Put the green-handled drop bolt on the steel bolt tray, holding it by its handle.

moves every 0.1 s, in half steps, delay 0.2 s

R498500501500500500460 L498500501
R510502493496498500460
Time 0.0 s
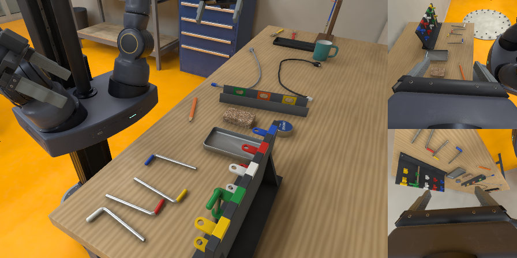C538 R439563361573566521469505595110e351508410 L518556458476558422409516539110e456506515

R523506480486492498460
R542512464479486497460 L500498500
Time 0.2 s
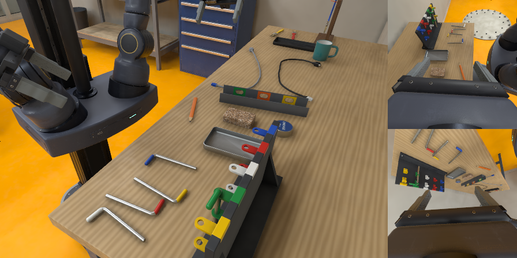C538 R439563361572566521469505595110e351508410 L518557458476558422409516539110e456506515

R558518454471484496460
R568524447467482496460
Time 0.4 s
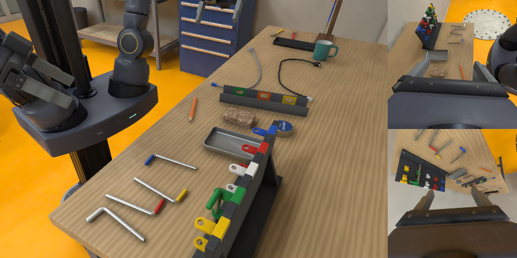C538 R443564358572566519465511593086e352507407 L518557458476558422409516539110e456506515

R571526445464482495460
R573528444466482494500
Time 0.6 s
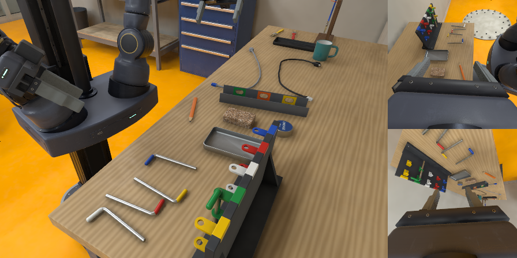C538 R450566352572568516459522589057e356507401 L518556458476558422409516539110e456506515

R577530443466482494500
R580530441464482495500
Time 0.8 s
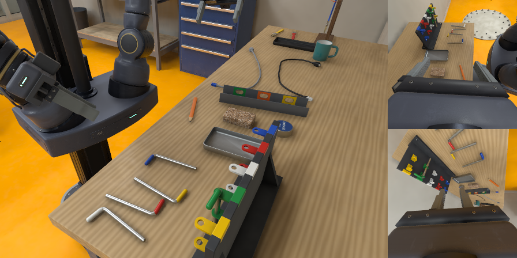C538 R457569346572568513454533582028e361507394 L518556458476558422409516539110e456506515

R579528444463484493500
R581528443463484493500
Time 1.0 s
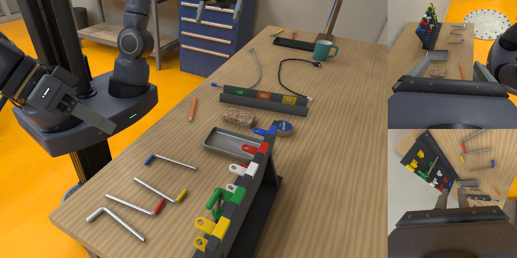C538 R466573340572569510449543574024e367508386 L518556458476558422409516539110e456506515

R584526439463484493500
R584520439464486495500
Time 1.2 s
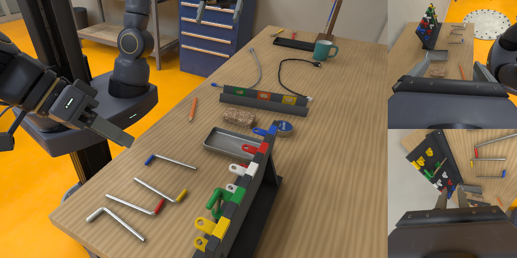C538 R475576334573568505445554564024e373510380 L518556458476558422409516539110e456506515

R586518438464486495500
R577512447469488495500
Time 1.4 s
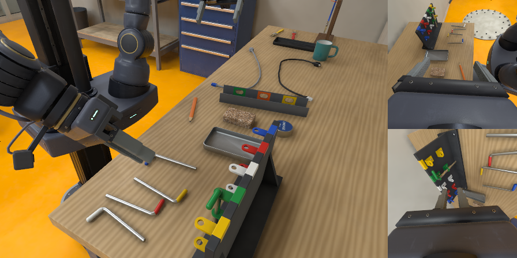C538 R484579327574567501443562553024e380513373 L518557458476558422409516539110e456506515

R563508456473492495500
R536500474482496495500
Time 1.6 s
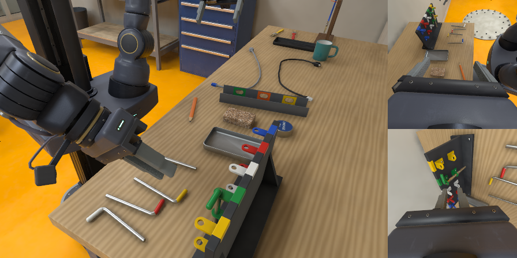C538 R493581321575566497441569542024e387516368 L518556458476558422409516539110e456506515

R514498489
R501496497497500499500
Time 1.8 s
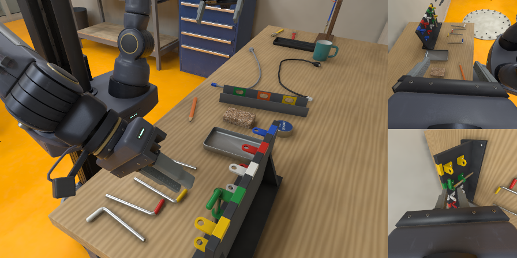C538 R499582317576565493441573534024e393519365 L518557458476558422409516539110e456506515

R498498501
hold
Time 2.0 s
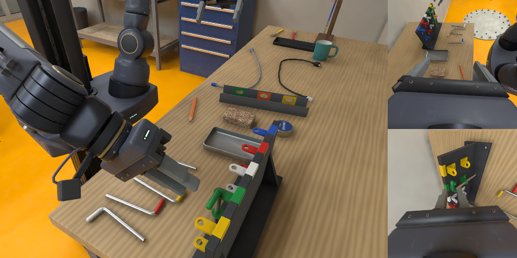C538 R500581316576564492441574533024e394520364 L518556458476558422409516539110e456506515

hold
R496498502
hold
R496498502
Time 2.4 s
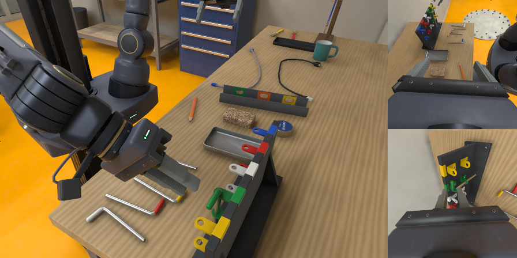C538 R500581316576564492441574532024e394520364 L518556458476558422409516539110e456506515

R496498502
hold
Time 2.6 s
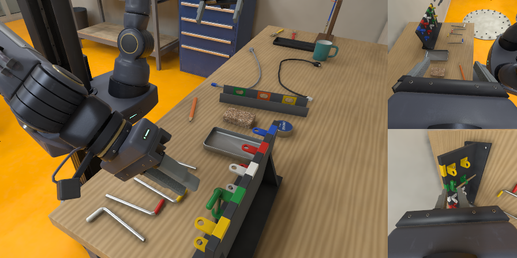C538 R500581316576564492441574532024e394520364 L518556458476558422409516539110e456506515

hold
R513510500
R526520498
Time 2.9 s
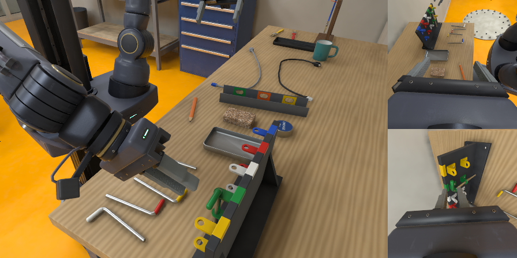C538 R500581316576564492441574532024e394520364 L518556458476558422409516539110e456506515

R533528499
R532524498
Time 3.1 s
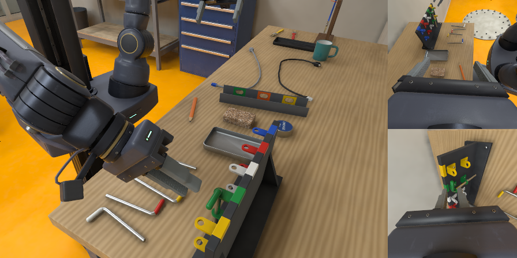C538 R502583316576564492441574532024e395521363 L518556458476558422409516539110e456506515

R528520498
R521516498
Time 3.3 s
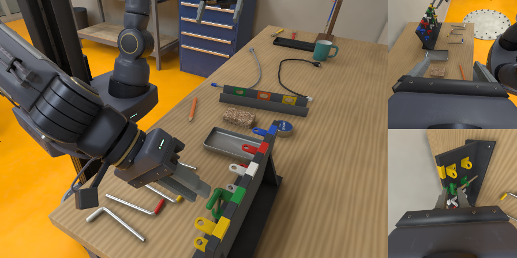C538 R506586316576564492441574533024e398523362 L518557458476558422409516539110e456506515

R513514500
R509510500
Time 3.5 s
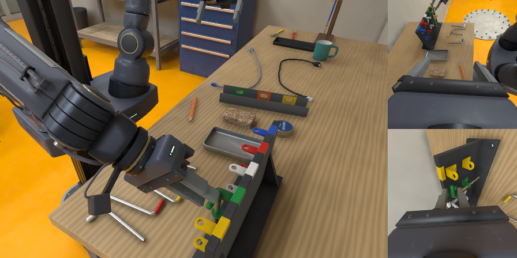C538 R509588315576564492441574533024e401525361 L518557458476558422409516539110e456506515

R504504500
hold
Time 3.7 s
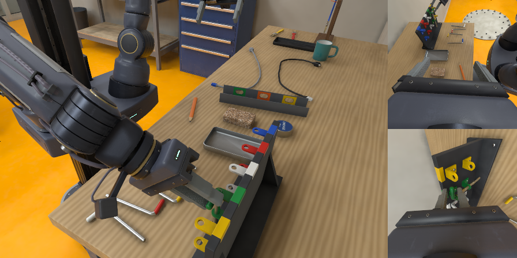C538 R510590315576564492441574533024e403526360 L518557458476558422409516539110e456506515

R498498501
R498498501500500500476
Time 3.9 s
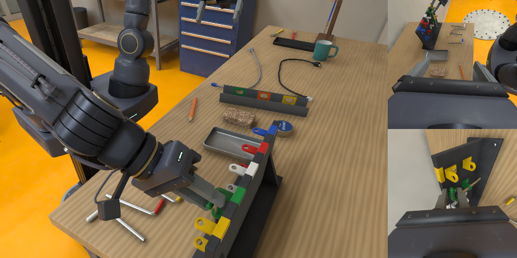C538 R511590315576564492441574532024e404526360 L518556458476558422409516539110e456506515

hold
hold
hold
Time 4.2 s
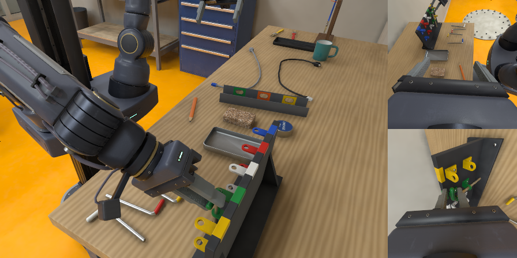C538 R511590315576564492441574533023e404526360 L518556458476558422409516539110e456506515

hold
hold
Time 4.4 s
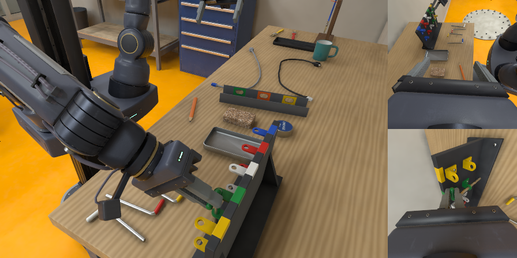C538 R511590315576564492441574533010e404526360 L518556458476558422409516539110e456506515

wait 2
R498486501
R498472501
R498452501
R496440502
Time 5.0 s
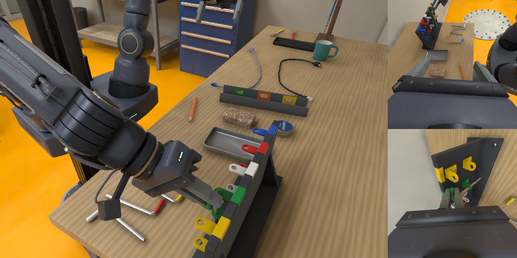C538 R511590315576564492441574533010e404526360 L518557458476558422409516539110e456506515

R498446501
R498444501
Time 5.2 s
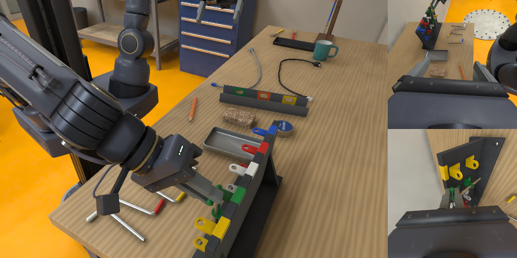C538 R511585315576564492441574533010e403525361 L518556458476558422409516539110e456506515

R498444501
R498444501
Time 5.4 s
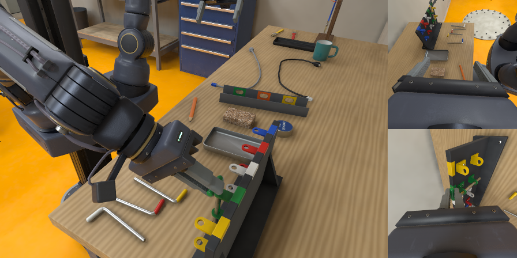C538 R511580315576564492441574532010e403523363 L518556458476558422409516539110e456506515

R498444501
R498444501
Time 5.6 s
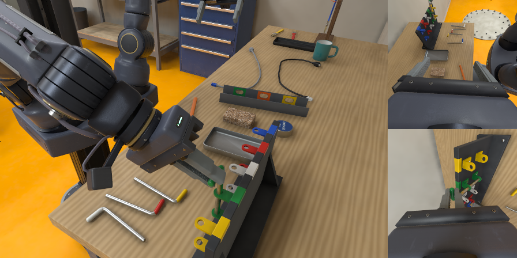C538 R511574315576564492441574532010e403522364 L518556458476558422409516539110e456506515

R498444501
R498444501
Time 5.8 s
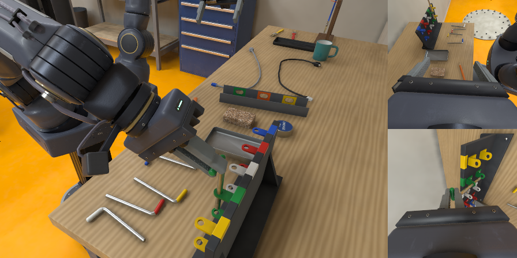C538 R511568315576564492441574533010e403521366 L518557458476558422409516539110e456506515

R496446502
R496448502
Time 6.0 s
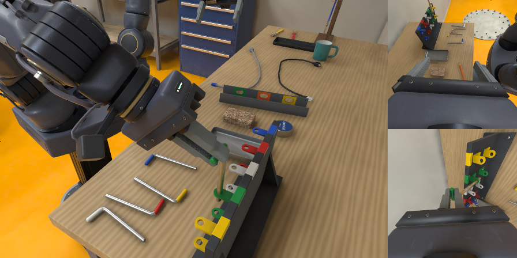C538 R511562315576564492441574532010e403520367 L518557458476558422409516539110e456506515

R498466501
hold
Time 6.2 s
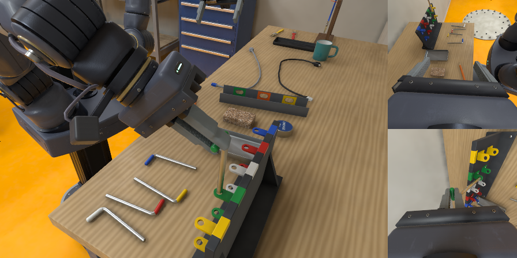C538 R511557315576564492441574533010e404520368 L518557458476558422409516539110e456506515

hold
hold
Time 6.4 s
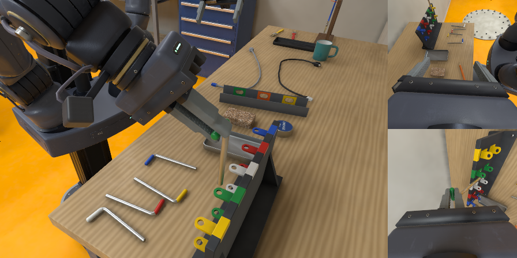C538 R511552315576564492441574533010e404520368 L518556458476558422409516539110e456506515

R490492525496490502500
R483486548492480506500
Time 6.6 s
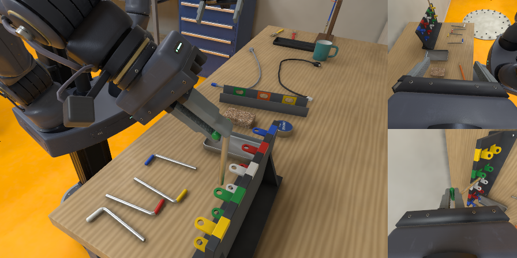C538 R511553315576564492441574533010e404520368 L518557458476558422409516539110e456506515

R480490568488472508500
R481500580486466507500
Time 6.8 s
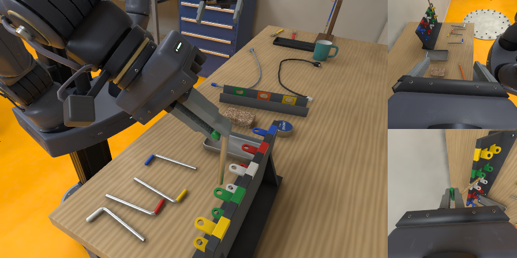C538 R510552317576565494440574530010e404519368 L518557458476558422409516539110e456506515

R484512586482464504500
R487520587481466502500
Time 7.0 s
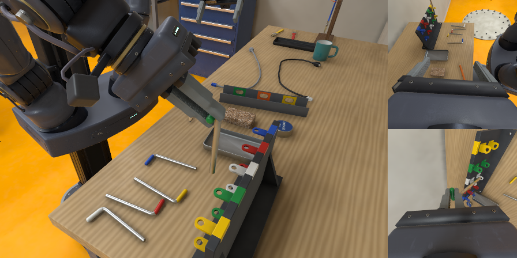C538 R509551324574567498435573521010e401517370 L518556458476558422409516539110e456506515

R488526586479466503500
R489530583479468502500
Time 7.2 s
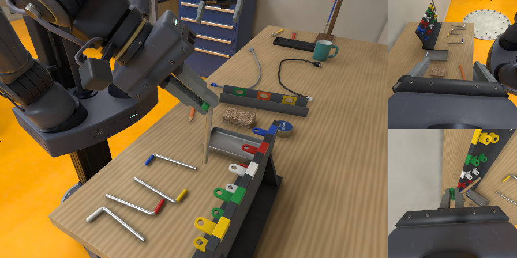C538 R507552333573568503432573507010e398515372 L518556458476558422409516539110e456506515

R494536583479468499500
R496540582477468498500
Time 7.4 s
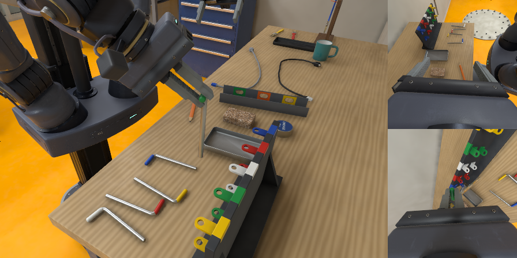C538 R506555342572569507431572493010e395513374 L518556458476558422409516539110e456506515

R497542577475470499500
R498542574475470499500
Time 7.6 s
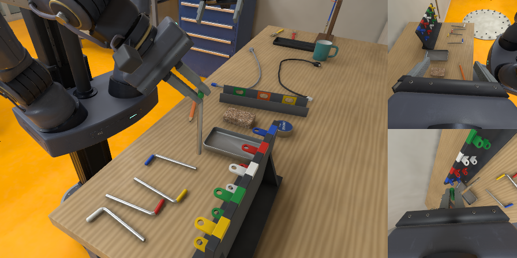C538 R505559351571570510433571479010e392512376 L518557458476558422409516539110e456506515

R501542571477470498500
R502544568474470497500
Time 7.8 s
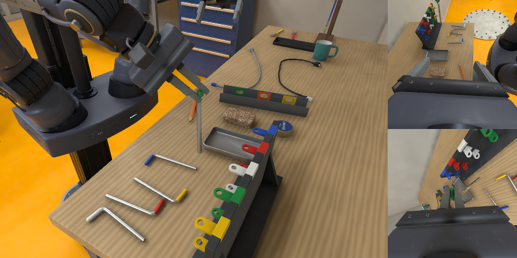C538 R505564359570570511437569465010e391511377 L518557458476558422409516539110e456506515

R504544563474472497500
R505546560474472497500
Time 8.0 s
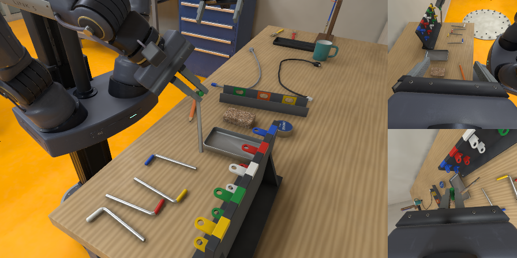C538 R506569367569571513442565452010e391511378 L518557458476558422409516539110e456506515

R506544557474472497500
R506542553473474495500
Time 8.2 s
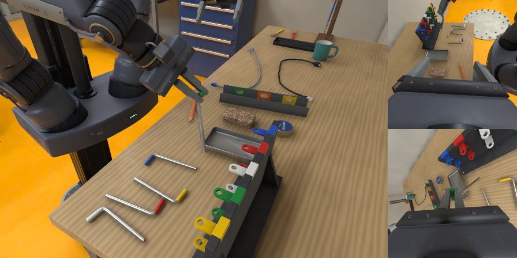C538 R506574373569571513448561440010e392511378 L518557458476558422409516539110e456506515

R506542548471474496500
R507542546472474498500
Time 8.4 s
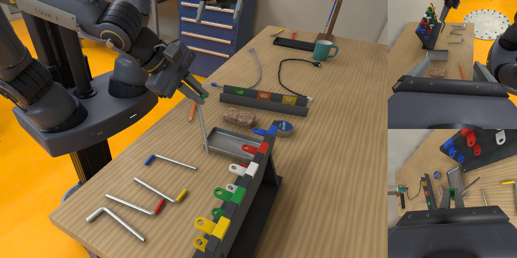C538 R507579380568572513456555429010e394511379 L518557458476558422409516539110e456506515

R508540545472474498500
R510538539471474496500
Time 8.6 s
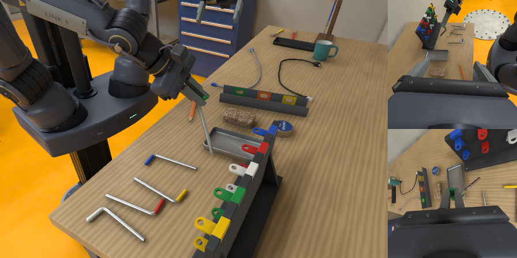C538 R508584385568572512464547420010e396511380 L518557458476558422409516539110e456506515

R510538535470474497500
R509538533470474499500
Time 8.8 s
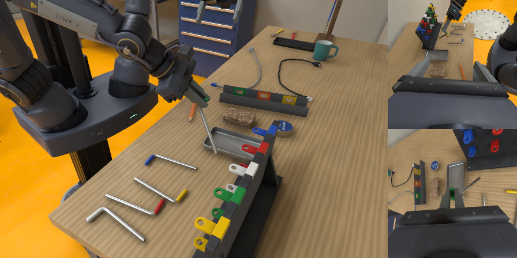C538 R510588389567573511472539412010e399511381 L518557458476558422409516539110e456506515

R510534531470476499500
R512534525470476497500
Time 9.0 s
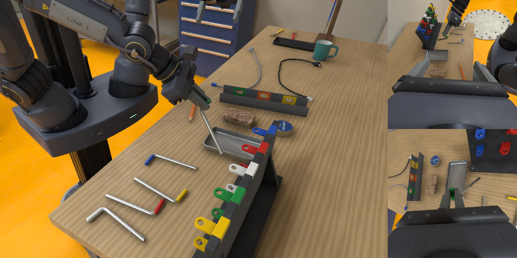C538 R511593393567573510482529406010e403512383 L518557458476558422409516539110e456506515

R513532523470476497500
R513530518470476499500
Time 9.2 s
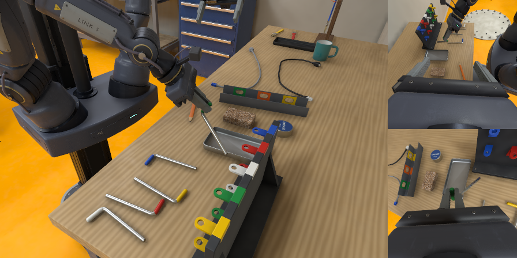C538 R513597397567574508491518402010e407512385 L518557458476558422409516539110e456506515

R514528515470476499500
R514526511470476499500
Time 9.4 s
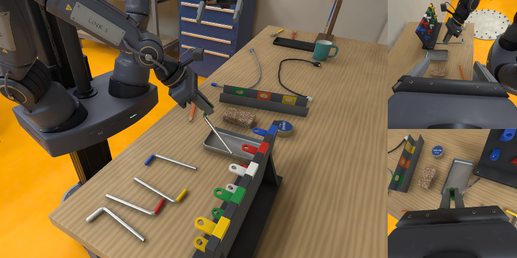C538 R514601399567574505500507400010e411512389 L518557458476558422409516539110e456506515

R515526508469476500500
R514524506469478500500
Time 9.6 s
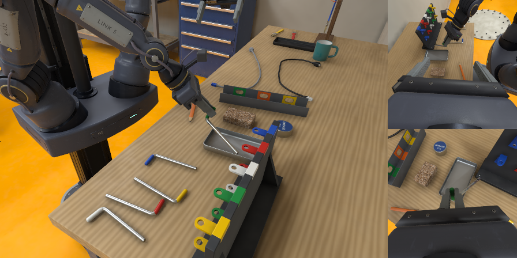C538 R516604401566575503510496401010e415513392 L518557458476558422409516539110e456506515

R515522504469478500500
R516520501469478500500
